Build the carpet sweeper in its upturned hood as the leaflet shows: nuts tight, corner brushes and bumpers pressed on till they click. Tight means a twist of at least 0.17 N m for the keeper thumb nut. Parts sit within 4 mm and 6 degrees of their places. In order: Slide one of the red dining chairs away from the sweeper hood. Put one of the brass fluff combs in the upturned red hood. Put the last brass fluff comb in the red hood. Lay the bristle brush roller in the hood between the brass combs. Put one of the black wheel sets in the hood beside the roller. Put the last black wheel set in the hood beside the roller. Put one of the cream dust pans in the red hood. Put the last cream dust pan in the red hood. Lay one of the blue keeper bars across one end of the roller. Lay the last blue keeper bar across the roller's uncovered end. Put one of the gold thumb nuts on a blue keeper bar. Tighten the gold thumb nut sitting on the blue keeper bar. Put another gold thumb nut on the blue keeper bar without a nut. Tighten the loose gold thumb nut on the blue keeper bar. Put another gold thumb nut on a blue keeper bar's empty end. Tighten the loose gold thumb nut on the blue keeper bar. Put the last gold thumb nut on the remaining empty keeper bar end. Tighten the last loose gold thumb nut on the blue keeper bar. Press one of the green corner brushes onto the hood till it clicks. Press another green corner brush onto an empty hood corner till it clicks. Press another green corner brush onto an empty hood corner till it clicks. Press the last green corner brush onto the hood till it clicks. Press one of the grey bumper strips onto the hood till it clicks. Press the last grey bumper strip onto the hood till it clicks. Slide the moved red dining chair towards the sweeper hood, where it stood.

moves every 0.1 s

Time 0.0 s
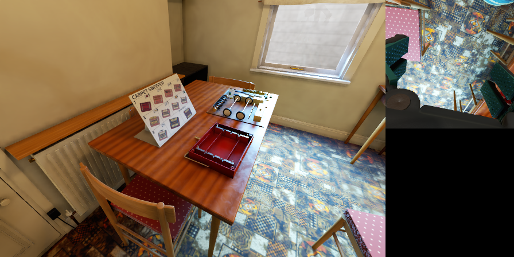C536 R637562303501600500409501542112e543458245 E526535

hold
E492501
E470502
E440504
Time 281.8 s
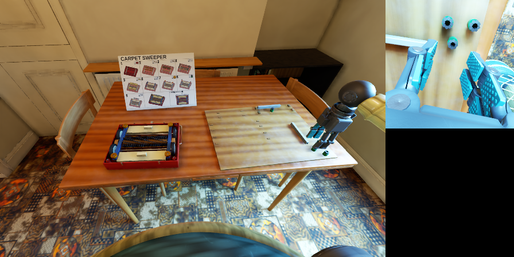C545 R631633363500600500497500400048e680599256 E492544

hold
hold
R500506500500500500489
R501512500500500500482
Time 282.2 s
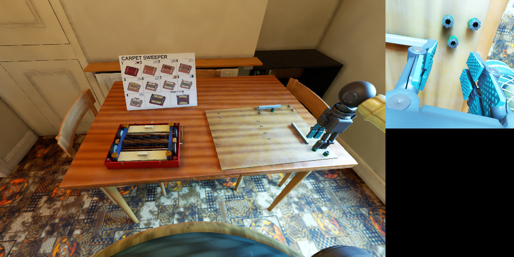C545 R632634364500600500497500400047e681599256 E492544

R501516500
R500516499
R499515499
R498514500
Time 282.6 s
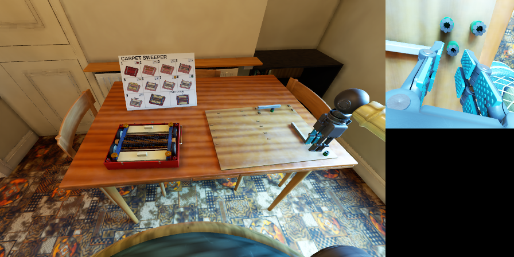C545 R631641364500600500497500400030e680600254 E492544

R498511500
R499509500
hold
hold
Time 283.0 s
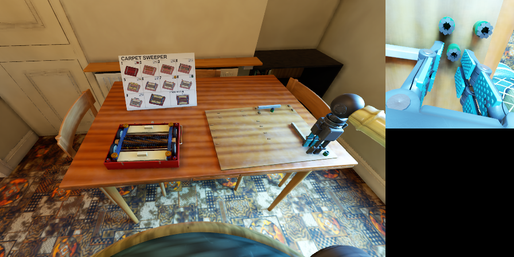C545 R631645364500600500497500400030e681600254 E492544

R500500500500500499470
hold
R500500500500500500500
hold
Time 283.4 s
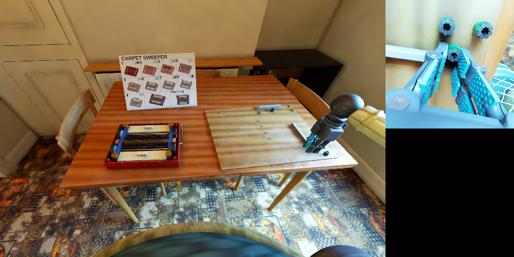C545 R632645364500600500497500400018e681600254 E492544

R499499499
hold
hold
hold
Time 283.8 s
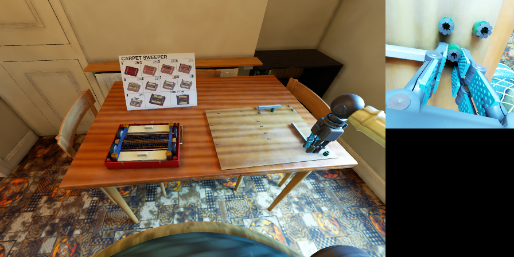C545 R632645364500600500497500400018e681600254 E492544

R499491500
R496482501
R484476502
R470474504500501500500
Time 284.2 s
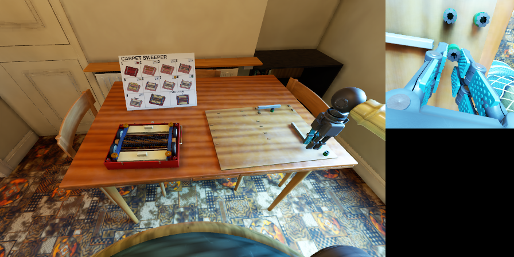C545 R627638364500600500497500400018e680597256 E492544

R457478506
R448486507
R444491507
R443494507
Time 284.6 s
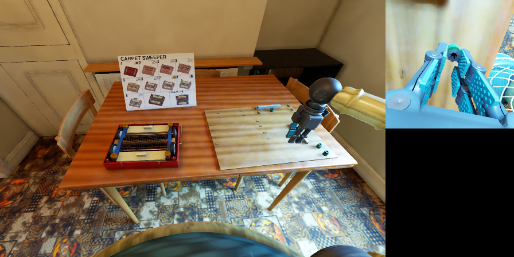C545 R604632367501600500496500400018e678578270 E492544

R443495507
R444496507500501502500
R446496507
R448496507
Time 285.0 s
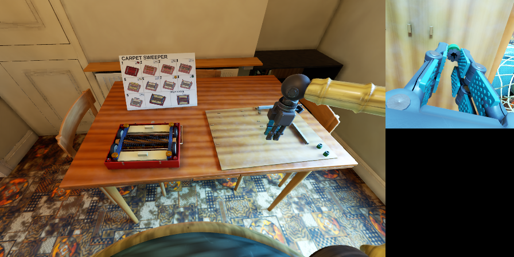C545 R582631369501600500495500400018e672555289 E492544

R447496508
R445495507
R444495506500501501500e465468542
R445495507e463474541
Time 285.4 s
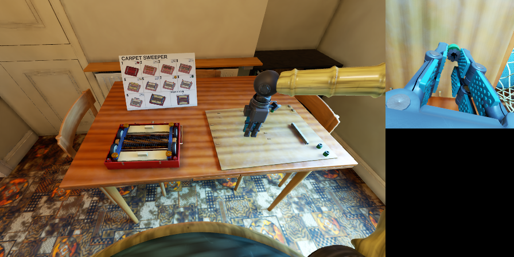C545 R558629372501600500494500400018e657537308 E492544

R446496508e461476539
R445496508e459478538
R445496507e457481536
R445496507500501501500e456483534
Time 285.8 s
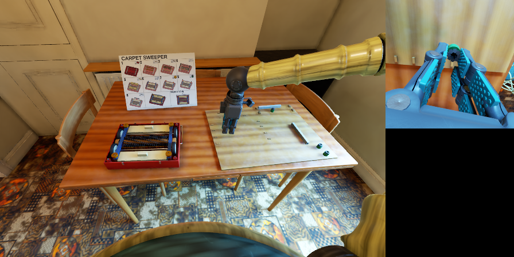C545 R534627375501600500493500400018e638527325 E492544

R446496507e455485532
R445495508e455487530
R445495508501501501500e454490528
R446496507e453492526
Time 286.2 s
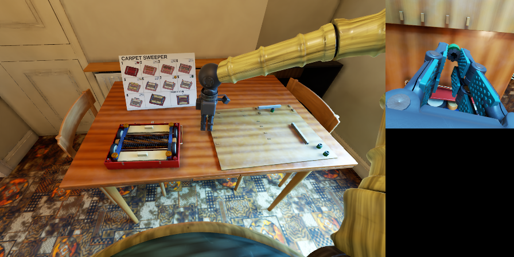C545 R510626378501600500492500400018e616521338 E492544

R446496507e453493523
R445496507e452495521
R445495508500501501500e451497520
R445495508e452498518
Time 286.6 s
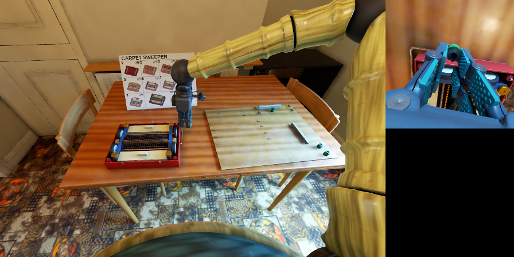C545 R486624380501600499491500400018e595518348 E492544

R446496508e452500516
R445496508e452501514
R445496508501501501500e451502513
R445496508e451503511
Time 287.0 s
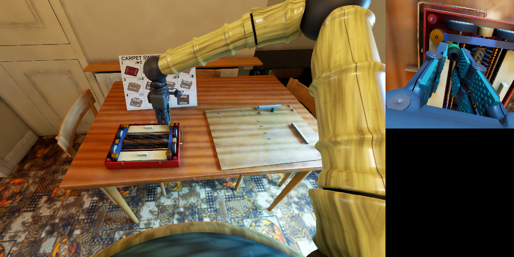C545 R462623383501600500490500400018e572518354 E492544

R446496508e452505509
R446496508500501501500e452507507
R446495508e451507505
R446495508e451508503
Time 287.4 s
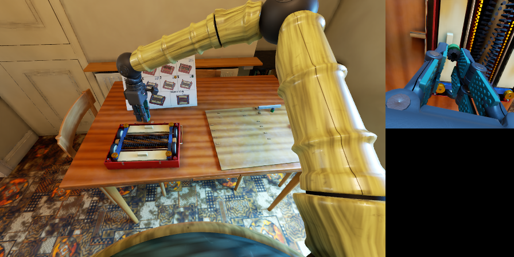C545 R438621386501600499489499401018e551521357 E492544

R446496508e451510502
R446497508e451512500
R448501507501501501500e452514499
R453506507e455517499
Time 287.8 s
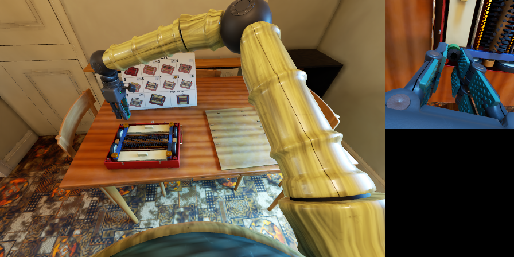C545 R415621388501600499489499401018e529526357 E492544

R464513506e464517499
R476518504e475516500
R489517503e487513502
R497514502
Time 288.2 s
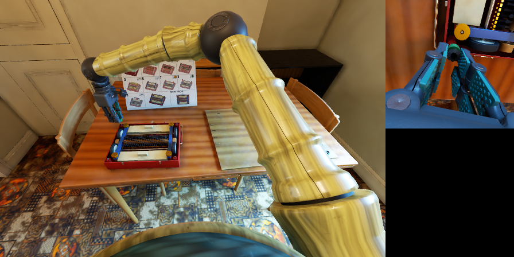C545 R406628390500600500489500401018e517533357 E492544

R500507501500501500500
hold
R500500500500500500500
hold
